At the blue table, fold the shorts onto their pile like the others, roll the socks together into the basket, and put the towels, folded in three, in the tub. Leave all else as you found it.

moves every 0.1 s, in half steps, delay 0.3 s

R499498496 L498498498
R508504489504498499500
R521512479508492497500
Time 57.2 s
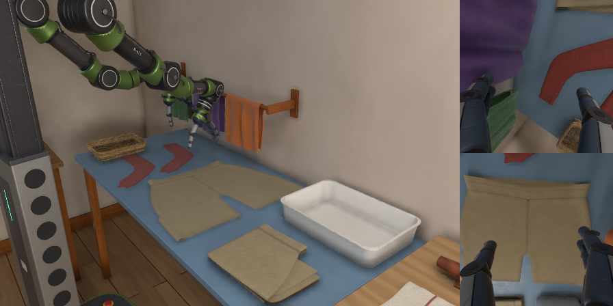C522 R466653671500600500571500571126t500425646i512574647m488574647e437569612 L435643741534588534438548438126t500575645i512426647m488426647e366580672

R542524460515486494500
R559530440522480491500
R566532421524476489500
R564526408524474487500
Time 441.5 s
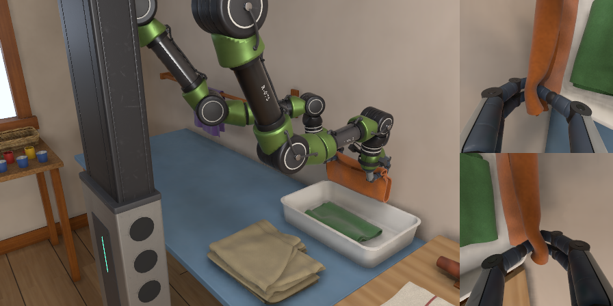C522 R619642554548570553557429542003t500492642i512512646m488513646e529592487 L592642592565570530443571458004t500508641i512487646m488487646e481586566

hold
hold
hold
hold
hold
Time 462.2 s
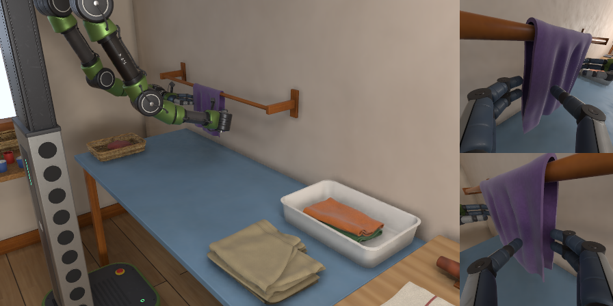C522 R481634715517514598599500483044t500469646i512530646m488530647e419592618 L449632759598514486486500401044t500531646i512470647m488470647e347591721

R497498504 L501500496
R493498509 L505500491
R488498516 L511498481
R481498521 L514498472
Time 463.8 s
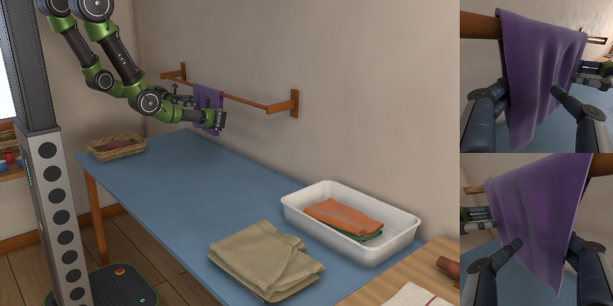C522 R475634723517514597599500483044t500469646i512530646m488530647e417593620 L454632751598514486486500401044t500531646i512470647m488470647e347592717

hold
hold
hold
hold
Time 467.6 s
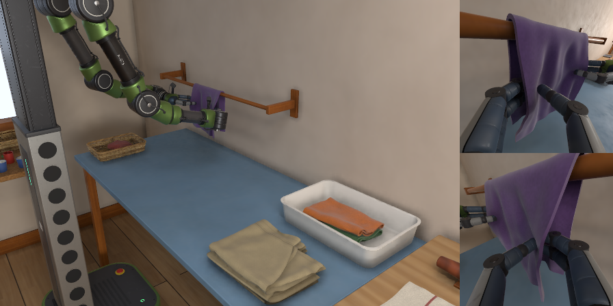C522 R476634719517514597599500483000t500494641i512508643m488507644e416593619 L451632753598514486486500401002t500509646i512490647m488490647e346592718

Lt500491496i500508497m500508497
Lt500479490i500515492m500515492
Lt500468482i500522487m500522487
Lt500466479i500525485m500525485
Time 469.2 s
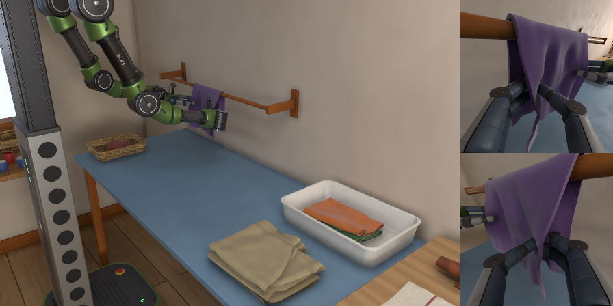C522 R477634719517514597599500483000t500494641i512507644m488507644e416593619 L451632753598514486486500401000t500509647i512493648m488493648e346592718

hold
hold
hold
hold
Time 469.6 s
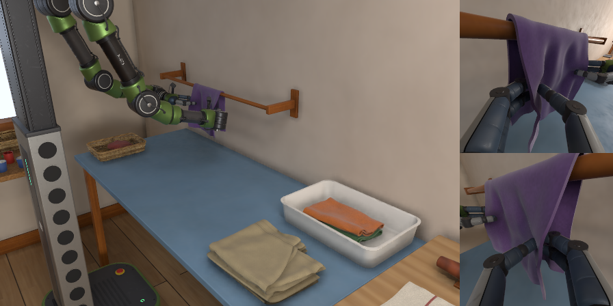C522 R477634719517514597599500483000t500494641i512507644m488507644e416593619 L451632753598514486486500401000t500509647i512493648m488493648e346592718

hold
hold
hold
R497498495 L496498497
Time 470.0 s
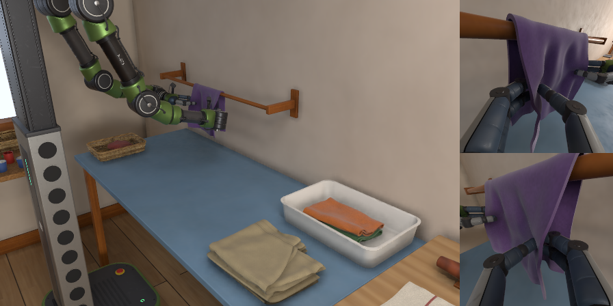C522 R477634719517514597599500483000t500494641i512507644m488507644e416593619 L451632753598514486486500401000t500509647i512493648m488493648e346592718

R486494488502502500500 L483494489500498498500
R471488476502504500500 L468490481500496498500
R453478461504506499500 L450480468501494496500
R443468449504510499500 L437470461501490496500
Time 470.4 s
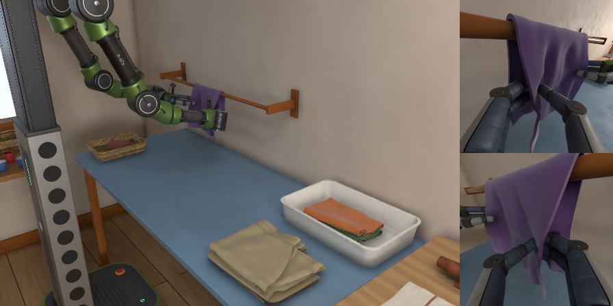C522 R476634718517514597599500483000t500494641i512507644m488507644e415594618 L451632753598514486486500401000t500509647i512493648m488493648e345593717

R439454447508512497500 L432458456499488492500
R441444449508516497500 L433448458499484492500
R446436454510516497500 L443440459499484490500
R451434459508516497500 L449436462499484490500
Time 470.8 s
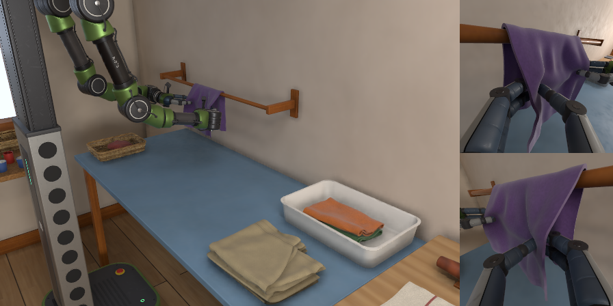C522 R469631712521513597598500478000t500494641i512507644m488507644e401598609 L443628749599512491491500400000t500509647i512493648m488493648e334598705

R457428463508512497500 L455432465499486490500
R460424468508510497500 L458428470499490490500
R464420469508508497500 L462422470501492492500
R466418471508508497500 L464420472501492492500
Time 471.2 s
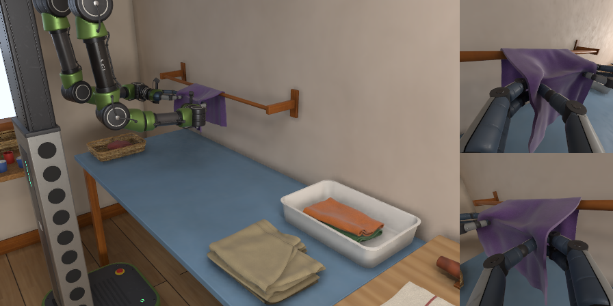C522 R460620704531508595595499469000t500494642i512507644m488507644e386600600 L433618742600507500500500400000t500509646i512493648m488493648e323600691

R466416471508508497500 L466418473501490492500
R468414473508510497500 L466418473501490492500
R470414473 L467416475501492494500
R471412474504508499500 L469414475501494496500
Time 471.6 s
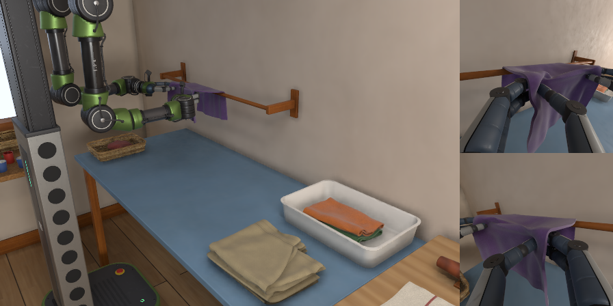C522 R454606699536503593593499464000t500494642i512507644m488507644e377599594 L427605737600503505505500400000t500509646i512493648m488493648e316600683

R473412474 L473414478500494498500t500468480
R475412474500506500500 L473414476
R475412474500506500500 L473416476500494498500
R472416472 L470420473
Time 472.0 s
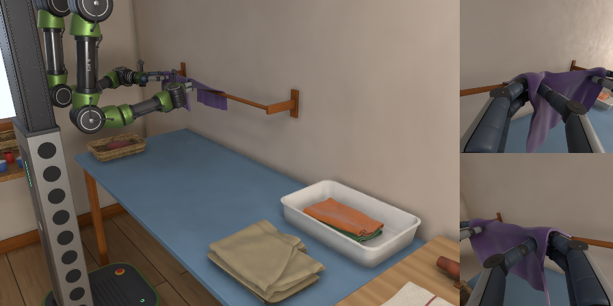C522 R449591695540500592592500460000t500494642i512507644m488507644e370598590 L421590733599500510510500401000t500509646i512493648m488493648e311598676

R466422467 L466426469
R461430460 L461432464500500500500
R460438458502498498500 L457440459500502500500
R460448456502496498500 L457450459500504500500
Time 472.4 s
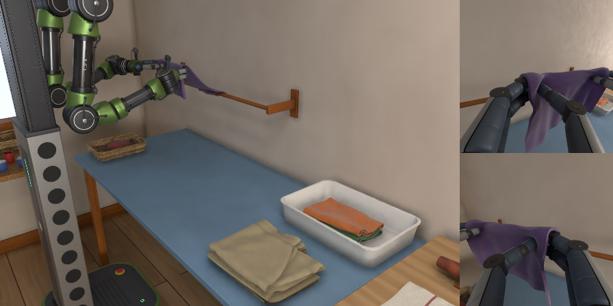C522 R445576691543501590590500457000t500494642i512507644m488507644e366597587 L417576728599500513513500401000t500509646i512493648m488493648e308597672

R465460461 L463462464
R472472468500496500500 L470474473500504500500
R483484481 L482486485
L491494495
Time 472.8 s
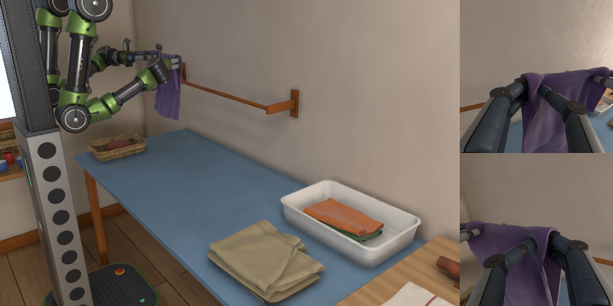C522 R438566684541500591591500459000t500494642i512507644m488507644e360595585 L410566722599500512512500401000t500509646i512493648m488493648e305596666

hold
hold
R502502498
hold
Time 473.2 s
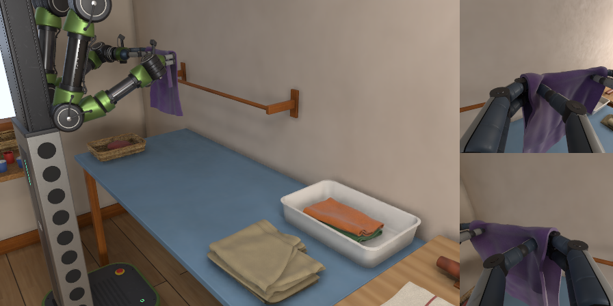C522 R434563681540500592592500460000t500494642i512507644m488507644e358594585 L407563718599500510510500401000t500509646i512493648m488493648e304595665

hold
hold
hold
hold
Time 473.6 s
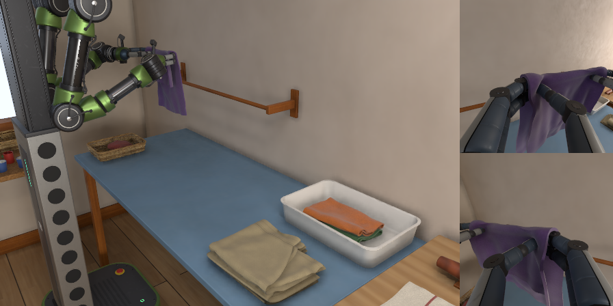C522 R435563681540500592592500460000t500494642i512507644m488507644e358594585 L407563719599500510510500401000t500509646i512493648m488493648e304595665

hold
hold
hold
hold
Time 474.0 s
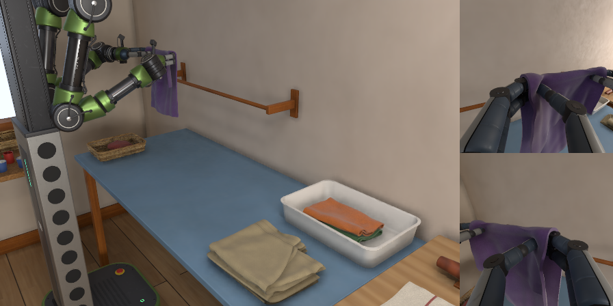C522 R435563681540500592592500460000t500494642i512507644m488507644e358594585 L407563718599500510510500401000t500509646i512493648m488493648e304595665

hold
hold
hold
hold
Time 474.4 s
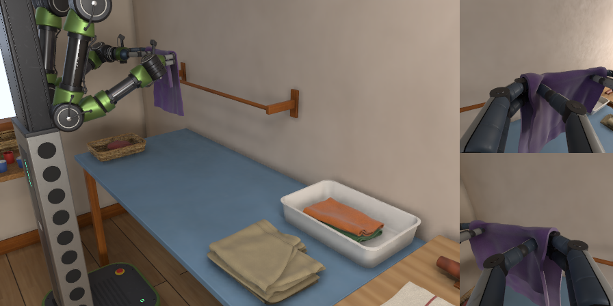C522 R435563681540500592592500460000t500494642i512507644m488507644e358594585 L407563718599500510510500401000t500509646i512493648m488493648e304595665

hold
hold
hold
hold
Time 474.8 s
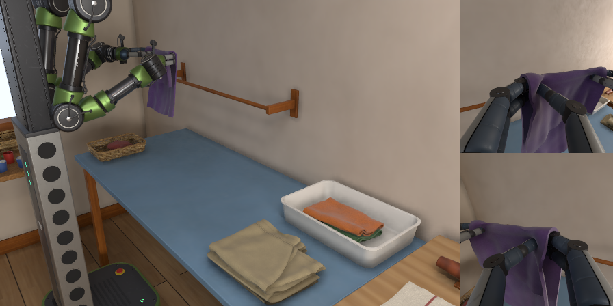C522 R435563681540500592592500460000t500494642i512507644m488507644e358594585 L407563719599500510510500401000t500509646i512493648m488493648e304595665

hold
hold
hold
hold
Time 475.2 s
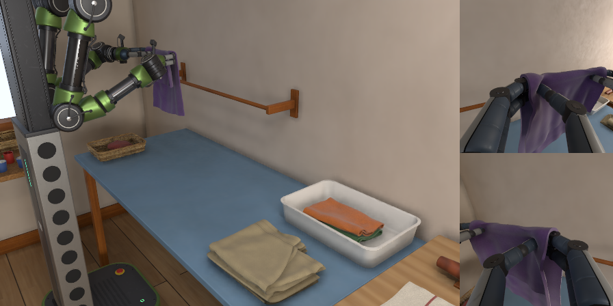C522 R435563681540500592592500460000t500494642i512507644m488507644e358594585 L407563718599500510510500401000t500509646i512493648m488493648e304595665

hold
hold
hold
hold
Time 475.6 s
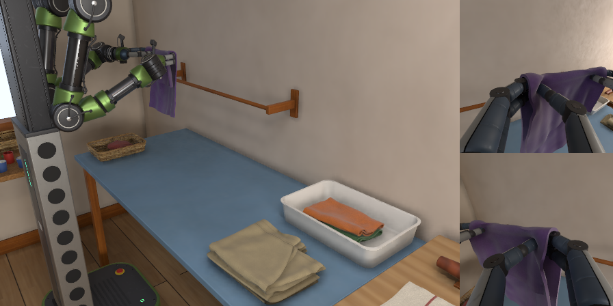C522 R435563681540500592592500460000t500494642i512507644m488507644e358594585 L407563719599500510510500401000t500509646i512493648m488493648e304595665

R505520497498500502500 L502520500500500502500
R509542493493498503500 L507542497501502506500
R512572490489494504500 L509572493501506510500
R514590488487492504500 L511592492500508514500
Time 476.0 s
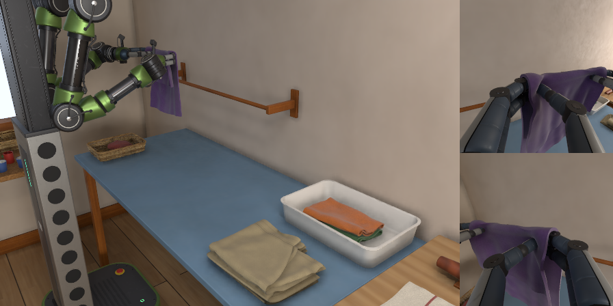C522 R435563681540500592592500460000t500494642i512507644m488507644e357594585 L407563719599500510510500401000t500509646i512493648m488493648e304595664

R512604488483490506500 L509604491499510518500
R510608487481490507500 L505608493499510520500
R506608485479488507500 L499610492499512522500
R502608484479486507500 L495610491499514522500
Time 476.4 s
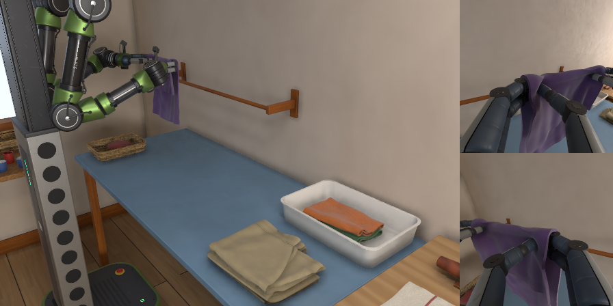C522 R436575679537506593593500463000t500494642i512507644m488507644e356594587 L409575717600506507507500400000t500509646i512493648m488493648e303595664

R498608484481486505500 L493610491501514522500
R494608487481486505500 L491608493501514520500
R492608487481488505500 L489608492501512520500
R490608488481490505500 L487608492501512518500
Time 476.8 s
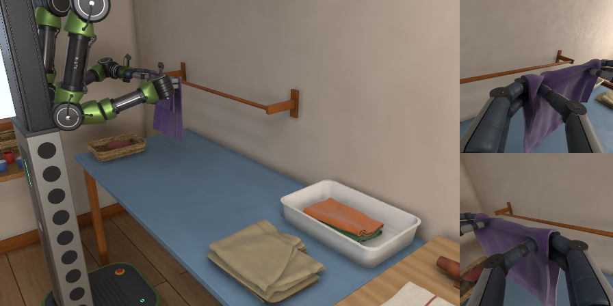C522 R437593677530518594595500470000t500494642i512507644m488507644e358595589 L409594715598518500500500400000t500509646i512493648m488493648e303595665

R490602488483490504500 L487602492501510518500
R490592488485492504500 L487592492502510516500
R492574489488492502500 L489574494502508512500
R493556491490494503500 L491558495501506510500
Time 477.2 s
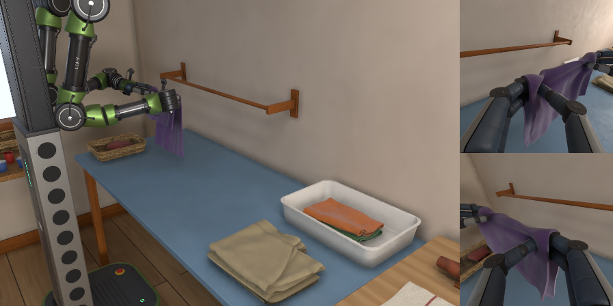C522 R435612675522529593597500477000t500494642i512507644m488507644e359595590 L407612714596528493493500400000t500509646i512493647m488493648e304595666

R497534495 L494534497
L496518499
R500506498
hold
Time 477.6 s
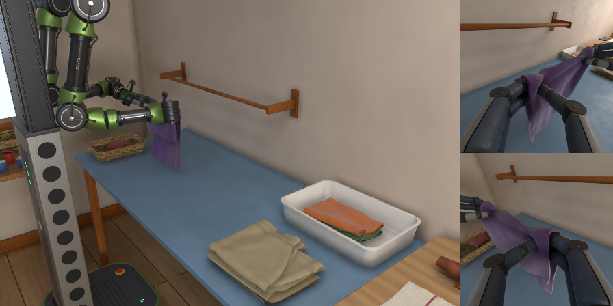C522 R434624674518535592598500481000t500494642i512507644m488507644e360596591 L406624712593534489488500401000t500509646i512493647m488493648e305596667

hold
hold
hold
hold
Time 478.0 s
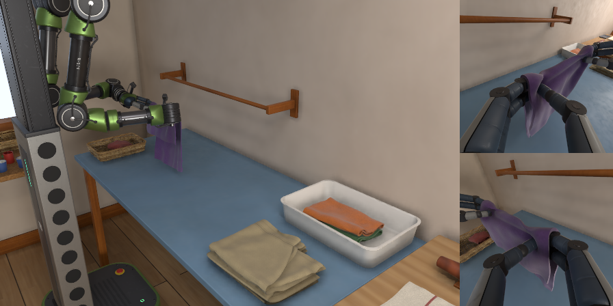C522 R434625674518536592598500481000t500494642i512507644m488507644e360596591 L406626712593535489488499401000t500509646i512493647m488493648e305596667

hold
hold
hold
hold
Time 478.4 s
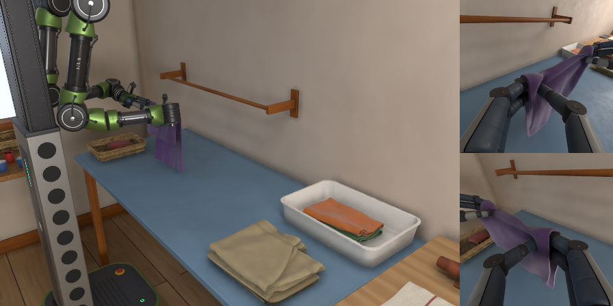C522 R434625674518536592598500481000t500494642i512507644m488507644e360596591 L406626712593535489488499401000t500509646i512493647m488493648e305596667

hold
hold
hold
hold
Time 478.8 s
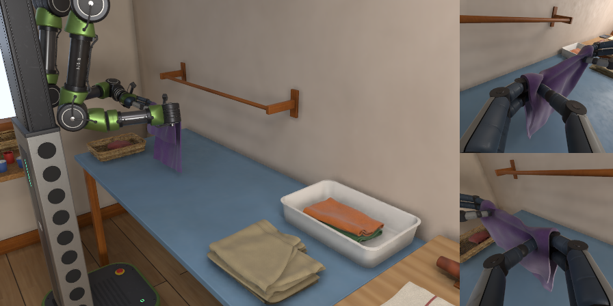C522 R434625674518536592598500481000t500494642i512507644m488507644e360596591 L406626712593535489488499401000t500509646i512493647m488493648e305596667

hold
hold
R500516498498498500500 L498514502502502500500
R500530498 L500530502502504502500
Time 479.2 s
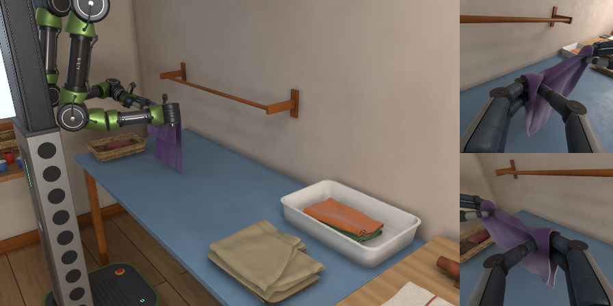C522 R434625674518536592598500481000t500494642i512507644m488507644e360596591 L406626712593535489488499401000t500509646i512493647m488493648e305596667

R502548498498496500500 L500550502
R506558501498494500500 L503560505501506504500
R515562506496488497500 L511562510504512503500
R524558514495482493500 L520558517508518503500
